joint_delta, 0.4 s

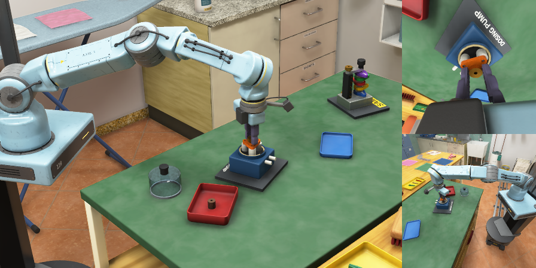R joints -16 69 -58 47 22 100 88, 753 -16 108, 0 0 -100, -63 78 0, 22. Torso joints 561. Base. Camera 1046 -1432 920, -26 84 -48, 96 27 -5

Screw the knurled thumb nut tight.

R473524411535572525779478 T501
